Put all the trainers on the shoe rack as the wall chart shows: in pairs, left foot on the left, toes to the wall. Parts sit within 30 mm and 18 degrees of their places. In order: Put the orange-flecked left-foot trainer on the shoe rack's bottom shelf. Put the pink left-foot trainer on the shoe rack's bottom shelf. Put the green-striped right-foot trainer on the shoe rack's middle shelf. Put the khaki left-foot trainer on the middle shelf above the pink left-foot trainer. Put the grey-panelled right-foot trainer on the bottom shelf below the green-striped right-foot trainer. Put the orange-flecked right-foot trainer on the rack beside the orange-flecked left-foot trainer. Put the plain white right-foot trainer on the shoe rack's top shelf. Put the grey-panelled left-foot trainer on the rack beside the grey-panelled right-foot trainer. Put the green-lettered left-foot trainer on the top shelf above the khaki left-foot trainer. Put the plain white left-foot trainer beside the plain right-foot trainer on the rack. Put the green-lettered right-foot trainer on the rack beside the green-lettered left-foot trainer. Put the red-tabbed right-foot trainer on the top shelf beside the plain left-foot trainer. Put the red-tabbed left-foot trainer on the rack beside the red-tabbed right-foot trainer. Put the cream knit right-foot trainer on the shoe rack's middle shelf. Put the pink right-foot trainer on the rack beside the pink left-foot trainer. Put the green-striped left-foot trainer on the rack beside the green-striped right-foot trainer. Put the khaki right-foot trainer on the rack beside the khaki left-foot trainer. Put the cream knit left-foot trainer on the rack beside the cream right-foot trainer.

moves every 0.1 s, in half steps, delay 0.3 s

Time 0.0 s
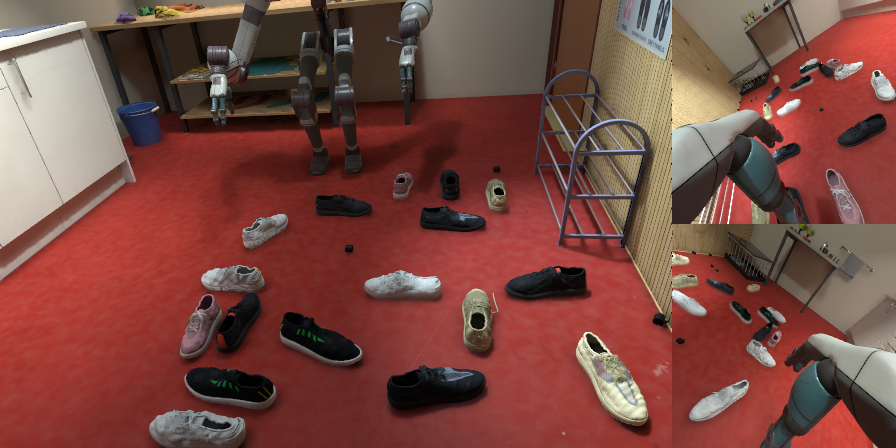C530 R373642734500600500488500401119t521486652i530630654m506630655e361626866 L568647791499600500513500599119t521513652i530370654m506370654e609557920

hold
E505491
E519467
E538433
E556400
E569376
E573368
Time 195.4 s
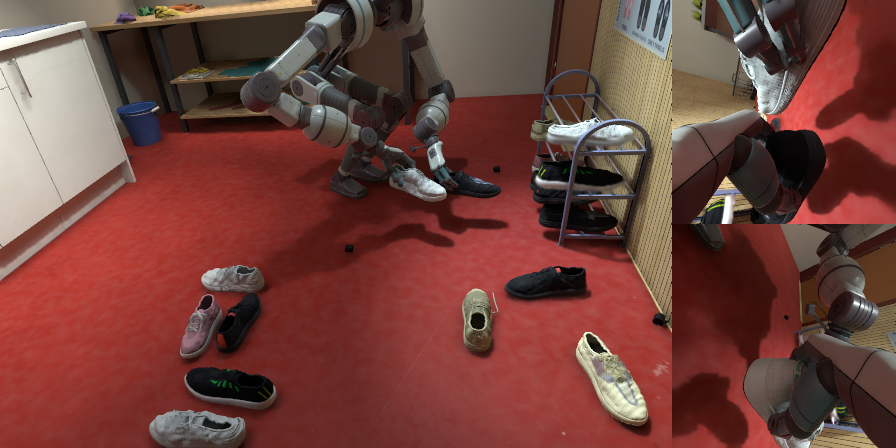C530 R552715692543582463565500576064t522516653i530601655m506599655e426603660 L601727698558580485524500597063t522484653i529399655m506403655e618674837

L513506497499500496500
L530516495498502494500t499474496i500518498
L556530489497502490500
L579542485497502484500
L591544480497504484500e529488491
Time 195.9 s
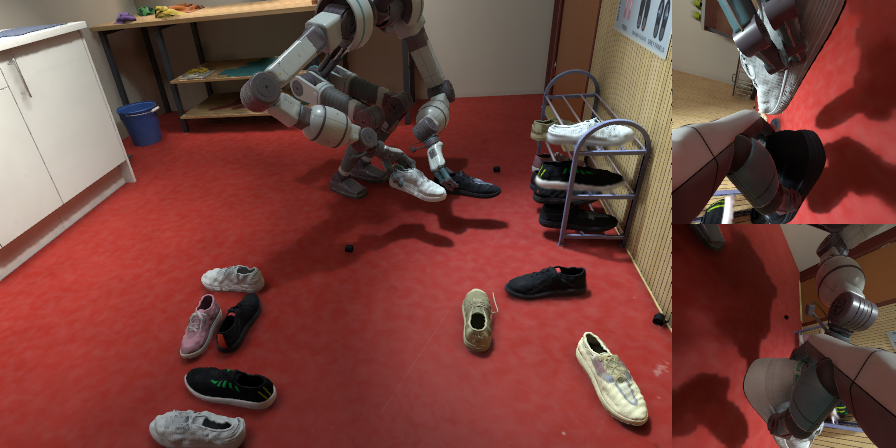C530 R552715691543582463565500576064t522516653i530601655m506599655e426603660 L602728697559579485524500597063t522484653i529399655m506403655e618674836

L597540480495504485500e533484490
L601528479497502490500e536482487
L601516479498502494500e538480486
L601506479e544476484
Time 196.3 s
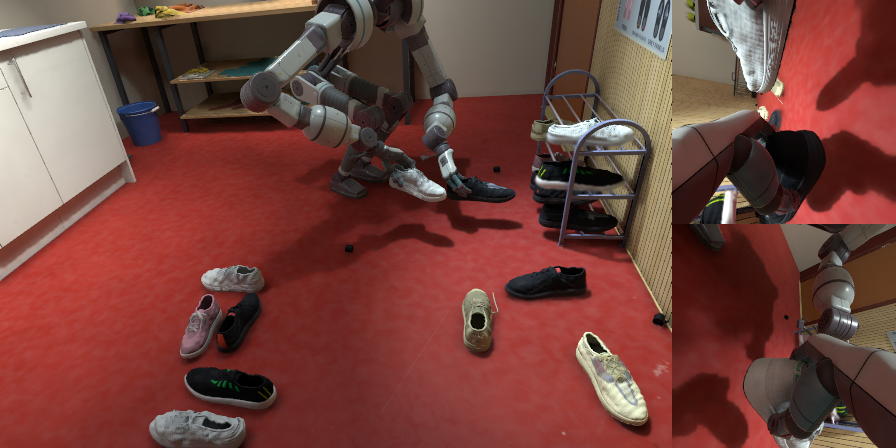C530 R552715691543582463565500576064t522516653i530601655m506599655e426603660 L619737694566573482526500597063t521484653i530399655m507402655e623672835

L601502479e544474481
L602500478499500498500e544474478
L600500478
L601500479t501474496m500509498
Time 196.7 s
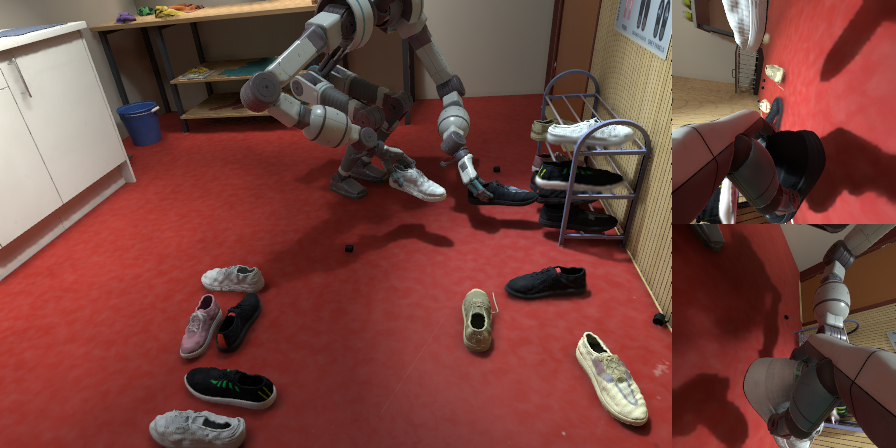C530 R552715691543582463565500576064t522516653i530601655m506599655e426603660 L638740690569570481527500596063t521484653i530399655m507402655e630668832

L601500479
L602500478
L600502478
L594502480e538466462
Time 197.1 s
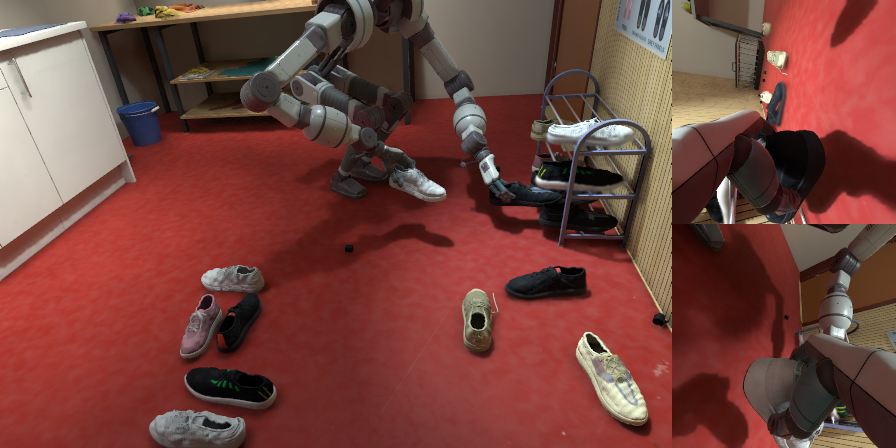C530 R552715691543582463565500576064t522516653i530601655m506599655e426603660 L660741685569570481527500596063t521484653i530399655m507402655e638663827

L587502481e536466462
L578504483500500500500e527472464
L566508485501500502500t502474496e518478463
L559512486500500503500e516482463
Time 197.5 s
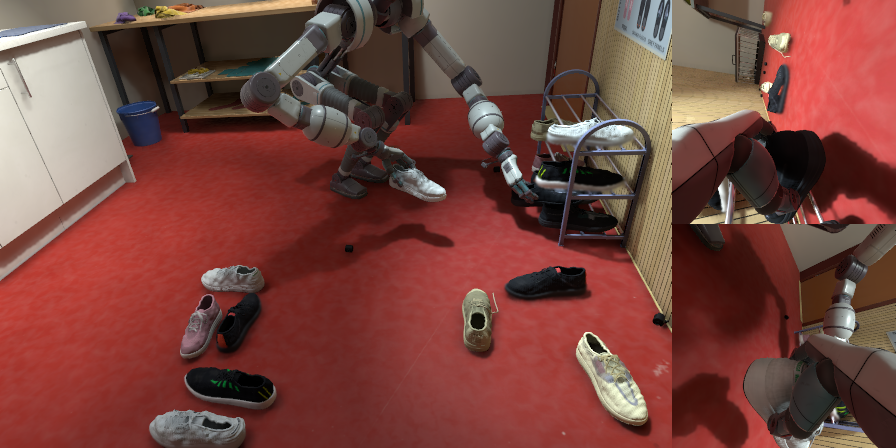C530 R552715691543582463565500576064t522516653i530601655m506599655e426603660 L681742681569570481527500596063t521484653i530399655m506402655e646657820

L555518487500500503500t502480497i499514498m500507498e510484462
L543528492501500504500t500493500i500505500m500502500e503492463
L529530494t499500500i500499500m500499500e494498466
L517528496t499500500e489502472
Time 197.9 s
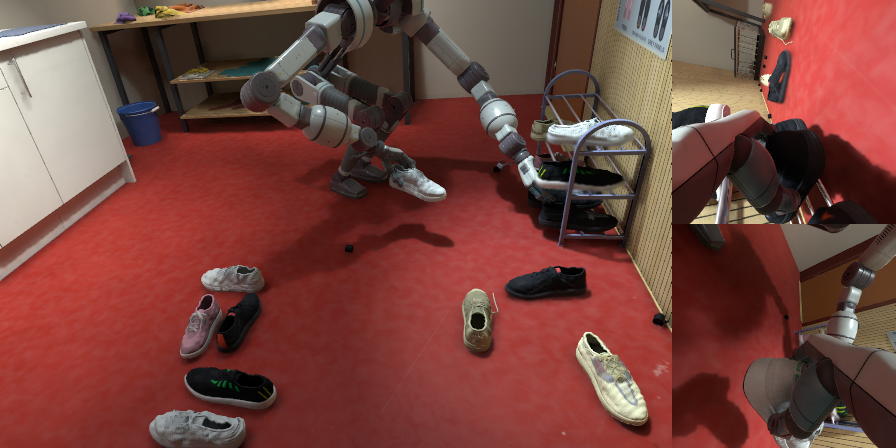C530 R552715691543582463565500576064t522516653i530601655m506599655e426603660 L696744677568571481527500596063t521484653i530399655m506402655e651651812

L511522498500500500500t499500500i500499500m500499500e490504479
L506514498m500499500e492504488
Lt499501500i500498500m500496500e496502493
Lt499504500i500494500m500491500
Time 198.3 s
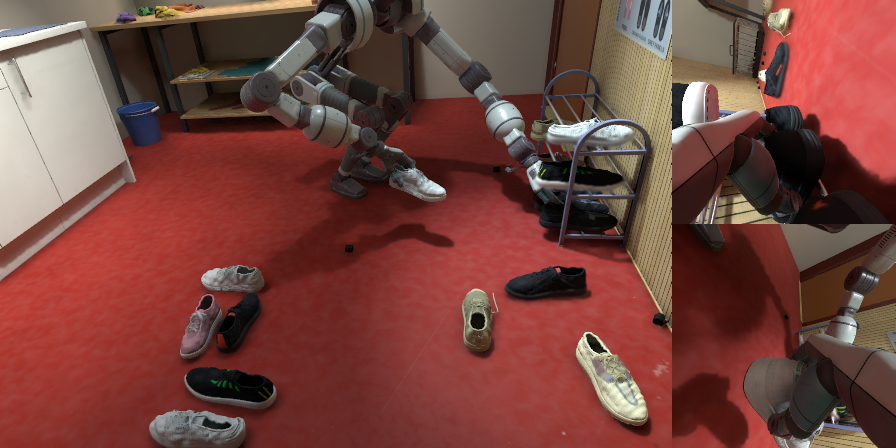C530 R552715691543582463565500576064t522516653i530601655m506599655e426603660 L703750676567572481527500596067t522487654i530397655m506401655e650650804

Lt500508499i500490499m500487499
Rt500527496 L500502500i500492500m500487499
Lt500506499i500497500m500491499
Li500502500
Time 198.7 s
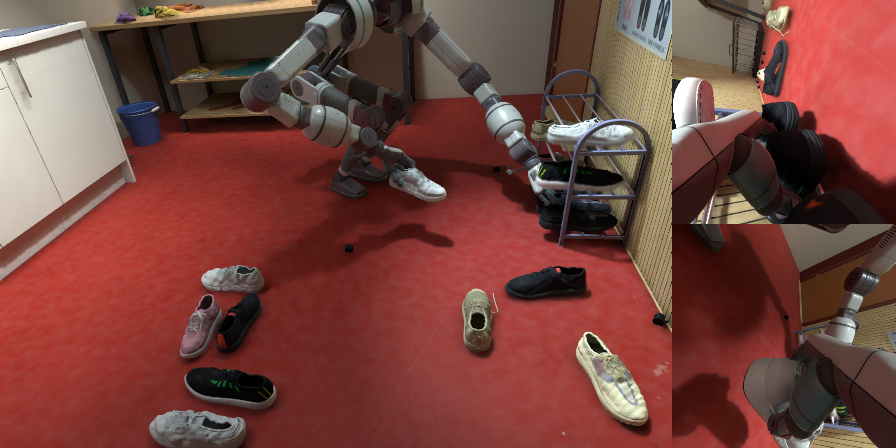C530 R552715691543582463565500576064t522516653i530601655m506599655e426603660 L704752676566572481527500596073t521489654i530394655m506397655e649651803

Lt500502500i500504500m499499500
L502500499m499501500
Lt501500500m500504500
Lt500498501m500505501
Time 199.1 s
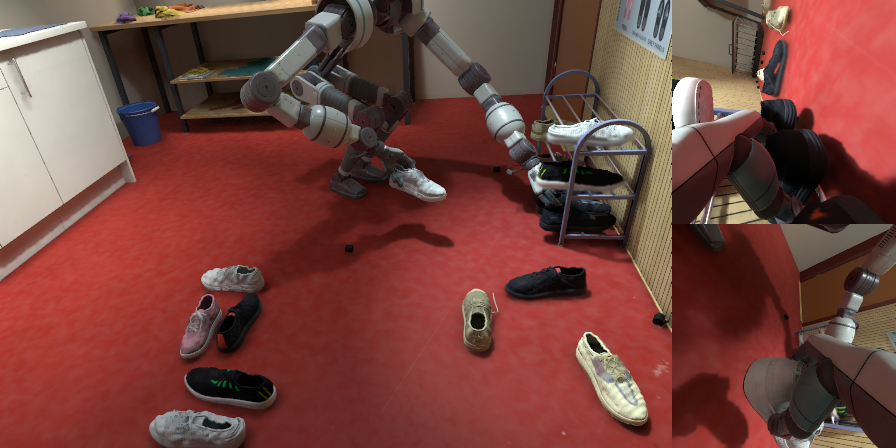C530 R552715691543582463565500576064t521516653i530601655m506599655e426603660 L704752676567572481527500596090t521496653i530387655m506385654e649651803

Lt500497501
Lm500502500
hold
L497496500t500502500i500498500m500498500
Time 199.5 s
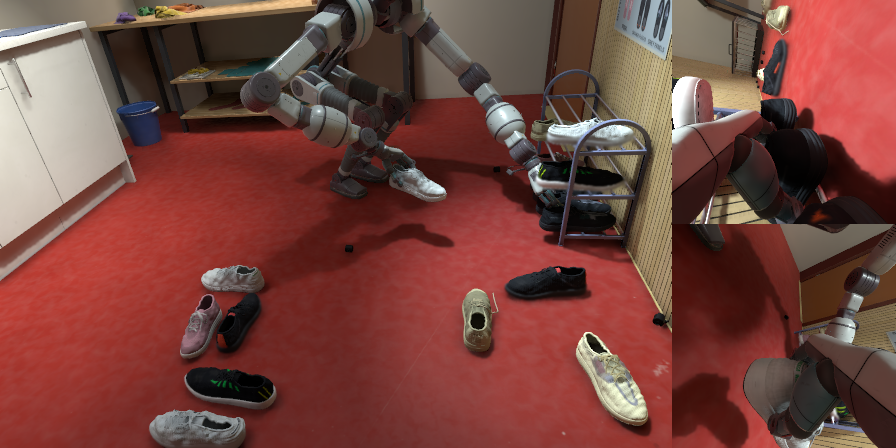C530 R552715691543582463565500576064t521516653i530601655m506599655e426603660 L704752676567572481527500596087t521497653i530390655m506388654e649651802

L491492502
L481486506
L465478509
L449470512
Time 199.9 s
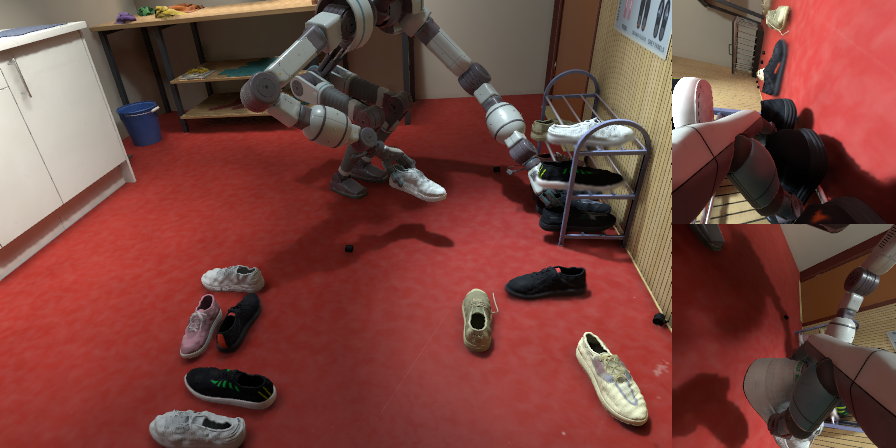C530 R552715691543582463565500576064t521516653i530601655m506599655e426603660 L704752675566572481527500596085t521495654i530390655m506390654e649651802

L438466514
L436466515
L437464512
R507494505 L435464513
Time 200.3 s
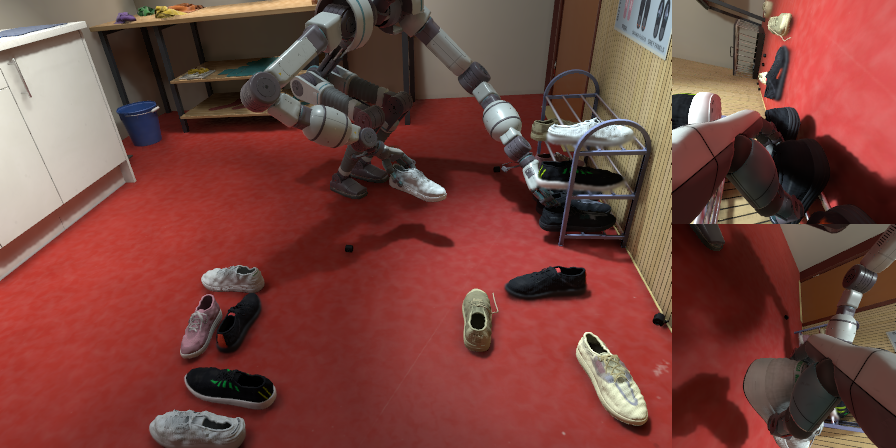C530 R552715691544582463565500576064t521516653i530601655m506599655e426603660 L697747677566572481527500596088t521496654i530388655m506388655e650651809

R519490510499498498500 L434464515
R543480519499494498500 L433468520500502500500t500504500i500495500m500496500
R567470529497490497500e541536486 L434468528t500508500i500492500m500492500
R586460539497488497500e551548485 L448472550501506502500t500509500i500491500m500491500
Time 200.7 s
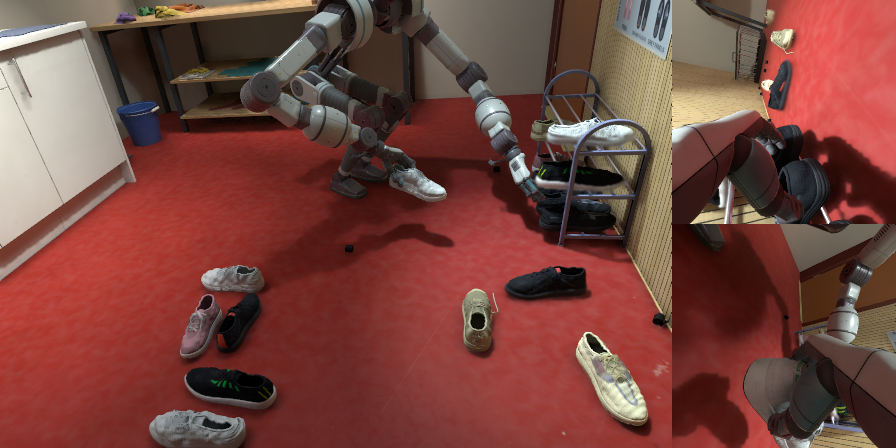C530 R552714692544582463565500576064t521516653i530601655m506599655e426603660 L683740680566572481527500596088t521496654i530388655m506388655e650653819

R593458544497488497500 L472472574503512503500
R594454546497486497500 L493472596502514506500
R594456548499486496500 L500474608502516506500e547436602
R594456551499486496500 L498476612502518506500m500499500
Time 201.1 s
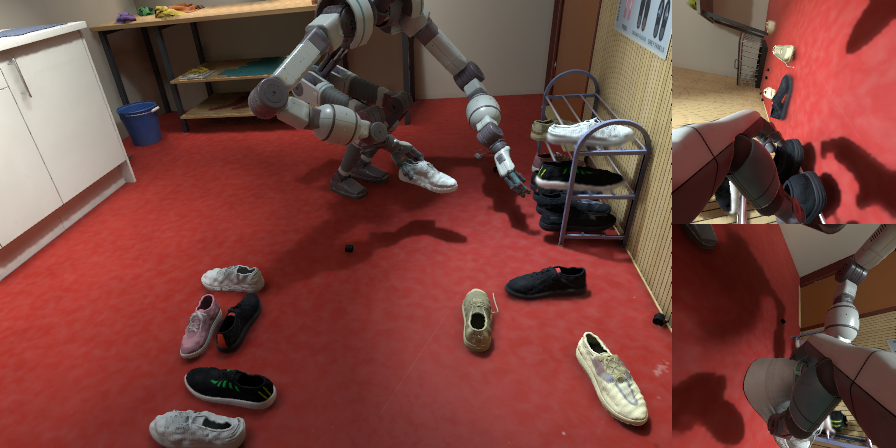C530 R565709698547581465560500580064t521516653i530601655m506599655e434609657 L670733686566573480529500596103t521503654i530381655m505381655e649654829

R591456554499486496500 L491478613502516506500
R589454555499486496500 L483478612502516506500
R586454558499486496500 L474480611502514506500
R582454562499486496500 L467482610502514506500
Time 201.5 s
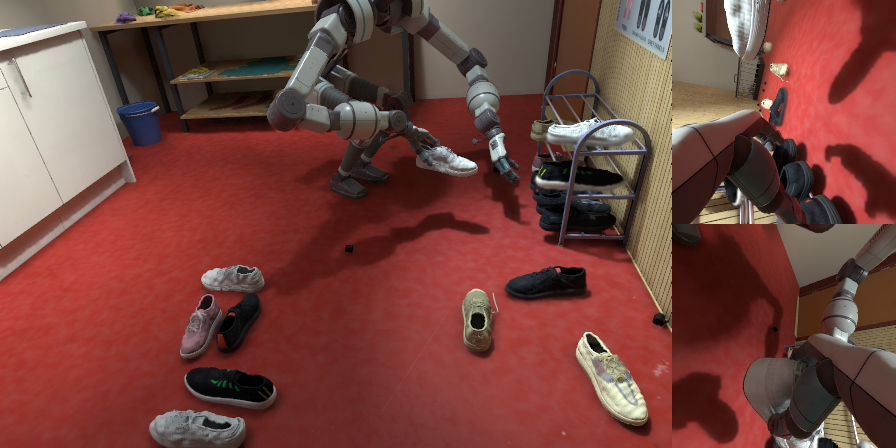C530 R588699709552579469551500586064t521516653i530601655m506599655e454624653 L668727711560575473541500591108t521506654i530378655m505378655e659639855

R580452566499486496500 L459484606502512506500
R577452568499486496500 L455482604504512505500
R574452574499486496500 L451484603504512505500e494438576
R568452579499486496500 L450486601503512503500e490438574
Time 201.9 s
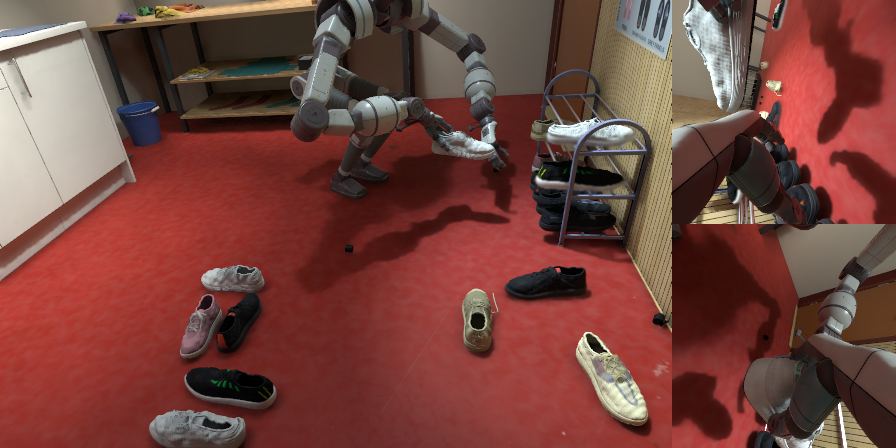C530 R604691720557578473543500590064t521516653i530601655m506599655e469632652 L662723731555577469549500587108t521506654i530378655m505378655e660629871

R565452582499486496500 L446486599503510503500
R560452583499486496500 L441486600503510503500
R556452587499486496500 L441486598503510503500
R553452589500486494500e607518527 L443488593501510504500
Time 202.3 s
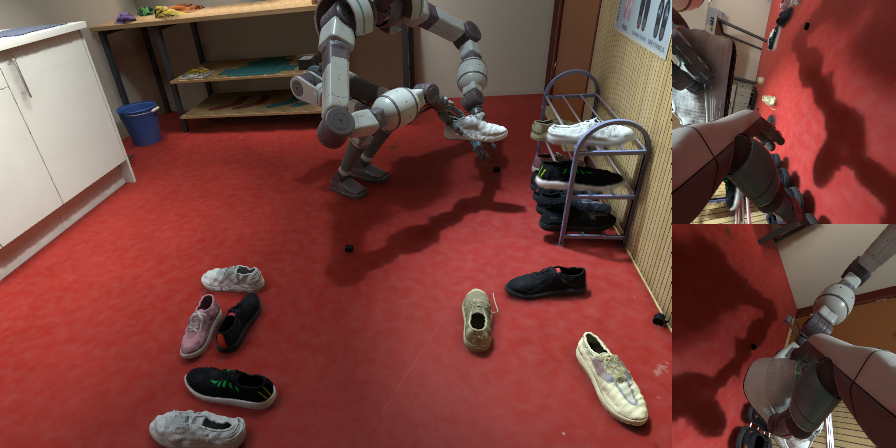C530 R620681736561576479533500594064t521516653i530601655m506599655e491641654 L652719752550579466556500583108t521506654i530378655m505378655e658617888

R551454590500486494500 L445490587503508503500
R547454592499486496500 L456492569503506503500
R544454594499484496500 L471494546501506502500
R547454589500486494500 L485496523
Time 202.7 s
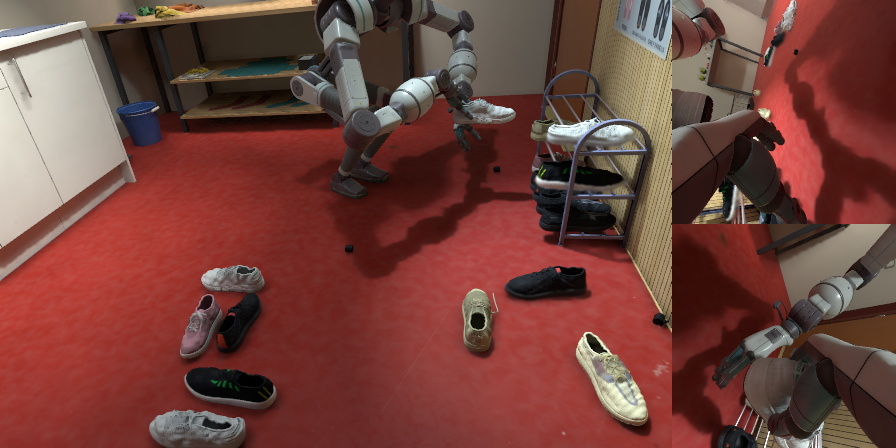C530 R632671754565574485523500597064t521516653i530601655m506599655e514646659 L639716773546581463562500578108t521506654i530378655m505378655e652606903

R549460579502488496500 L495500510
R559470557500490497500
R576482527500494497500 L500500500
R591492501
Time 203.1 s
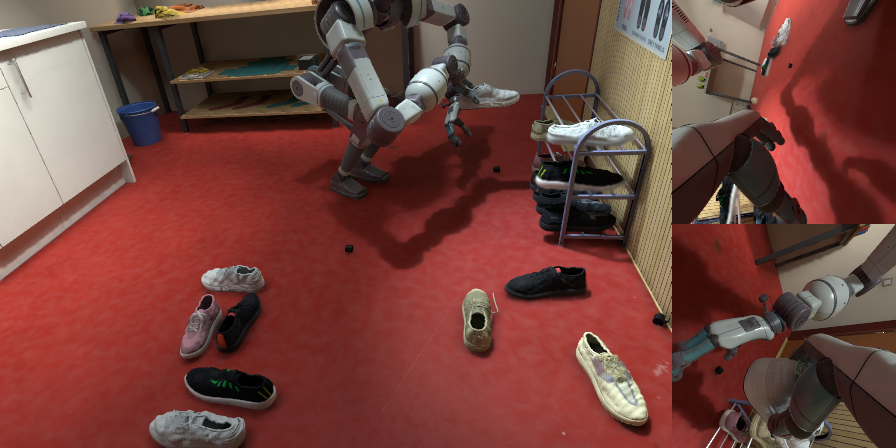C530 R642662773568573491513500599064t521516653i530601655m506599655e536648668 L632714783544582462565500576108t521506654i530378655m505378655e649599909

R599498486e559464505
R601500479e561450495
R601500477
R601502477
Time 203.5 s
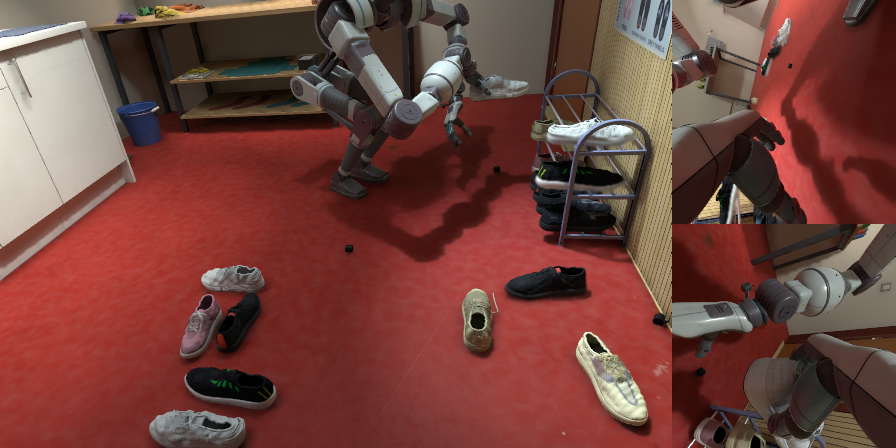C530 R658658781569572494509499600064t521516653i530601655m506599655e552645674 L632714783544582462565500576108t521506654i530378655m505378655e649599909

R601502477
R602500478
R602502478
R597502478t499527496m501490498
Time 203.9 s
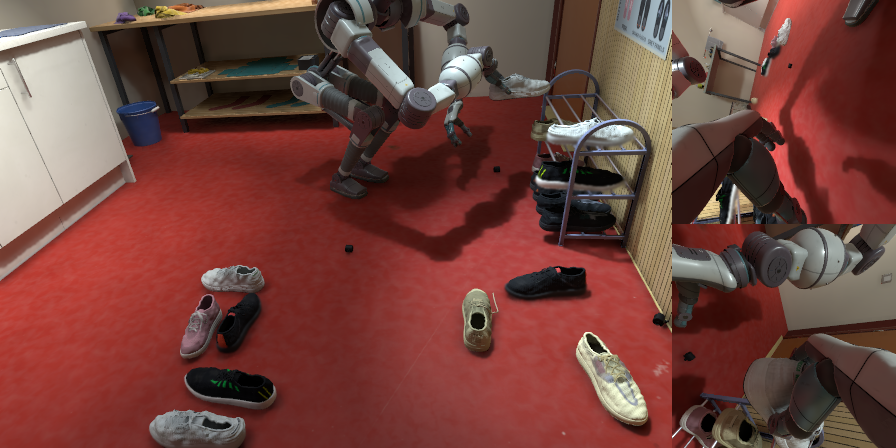C530 R679659777569572494509499600064t521516653i530601655m506599655e565636674 L632714783544582463565500576108t521506654i530378655m505378655e649599909

R591504480
R584502481500500500500
R575504483
R566506485500500500500t500514499i499491499m500495499
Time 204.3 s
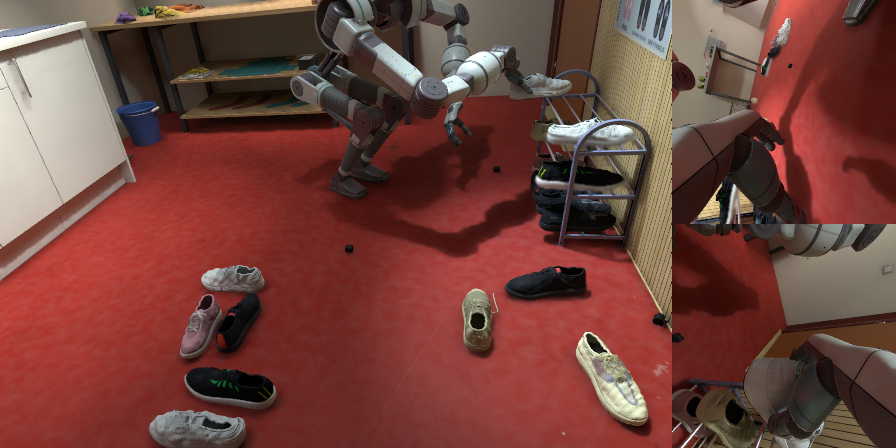C530 R701660773569572495508499600064t521516653i530601655m506599655e577629680 L632714783544582463565500576108t521506654i530378655m505378655e649599909

R559510489501500502500t501500500i499500500m500499500e539462521
R552512493500500503500t500499500i500501500m500501500e542446512
R540512492e535448507
R525516495t499501500i501500500m500501500e522464505
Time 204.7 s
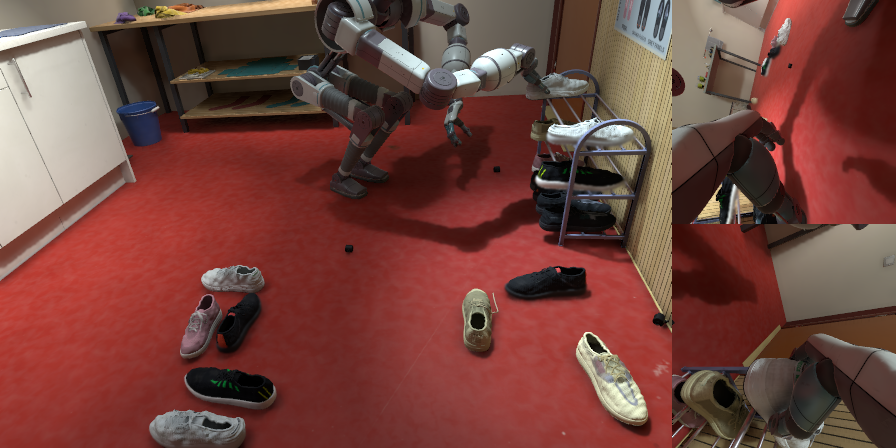C530 R717661770568573495508499600064t521515653i530601655m507600655e586624687 L632714783544582463565500576108t521506654i530378655m505378655e649599909

R515512495500500500500t499501500i500501500m500501500e513476500
R506508498t499497500i500504500m500505500e507486499
Rt500494500i499508500m499509500
Rt500492499i499509499m499510499
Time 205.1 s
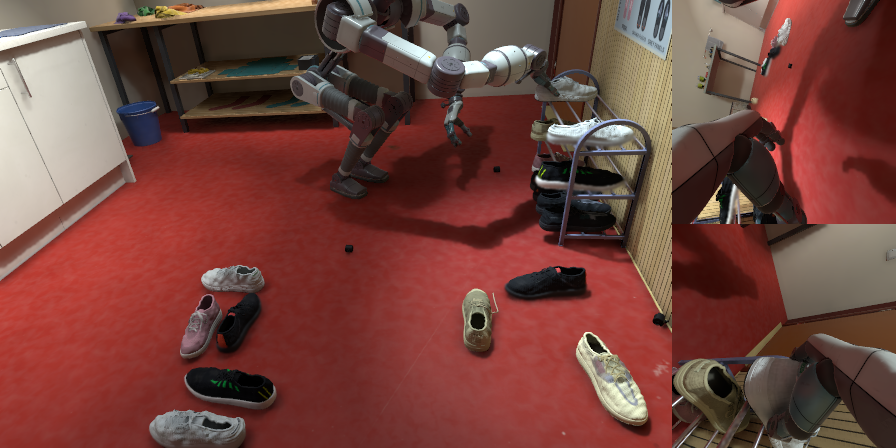C530 R726664768567574495508500600070t521512653i530603655m507602655e593614689 L632714783544582463565500576108t521506654i530378655m505378655e649599909

Rt500495500i500504500m499505500
Rt500498500m500501500
R500500500t500501500i500498500m500499500
L502500499
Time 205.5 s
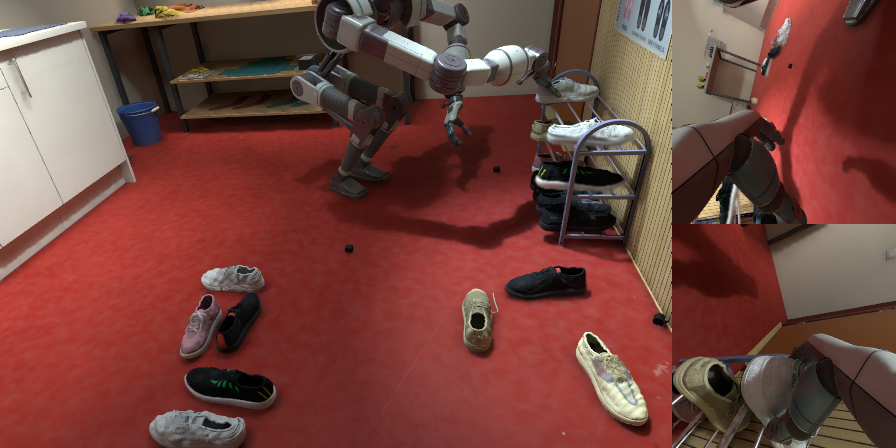C530 R726665768567574495508499600083t521506653i530611655m506610655e594612689 L632714783544582462565500576108t521506654i530378655m505378655e649599909

R500494500 L506502498501494502500
R499486498 L513502494501488502500
R499468496 L524504488503478503500
R499450496e509456479 L534506481501468504500
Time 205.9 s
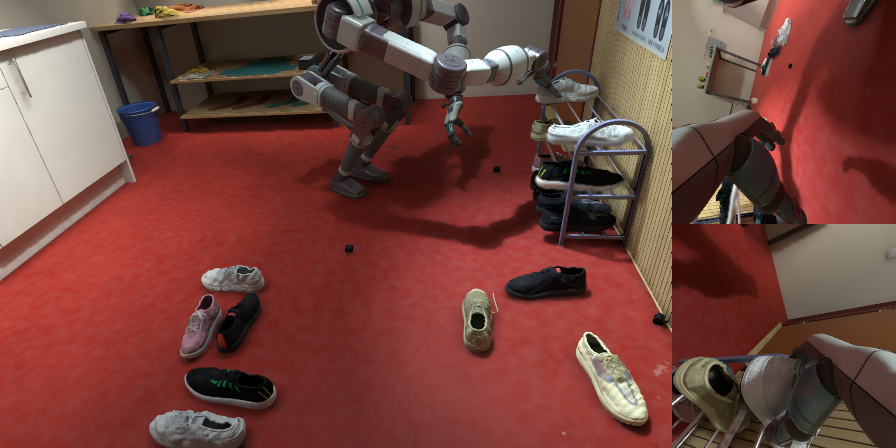C530 R726665768567574495508499600084t521505653i530610654m506611655e594612689 L632714783544582463565500576108t521506654i530378655m505378655e649599909

R499434496e513432473 L540508479502462506500
R495428497e509438474 L540508482502462506500
R479438503e495468475 L540506482501462504500
R458452507e481490469 L535508486501460504500
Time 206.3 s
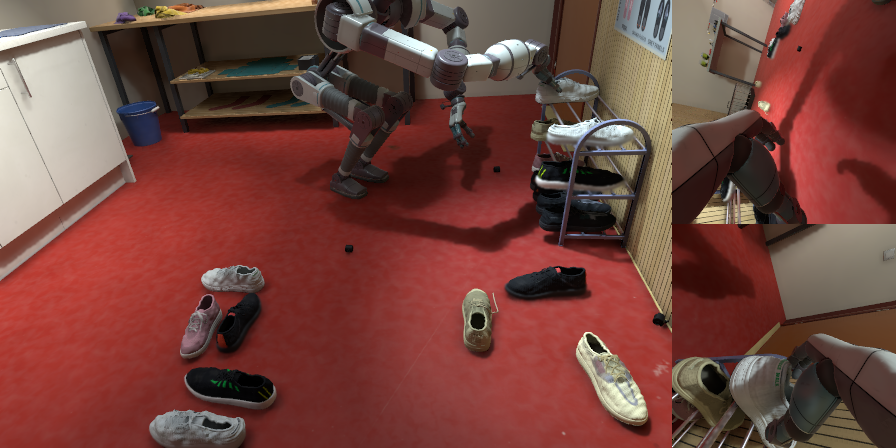C530 R726655767567574495508500600084t521506653i530610654m506611655e596604685 L639716780547584474547500588108t521506654i530378655m505378655e647605908

R431468512e469496455 L534506487502460506500
R408482518 L532506488502462506500
R393492523 L531506490501462504500e494536484
R390496523t501499500i500501500m500501500 L530508492500460506500
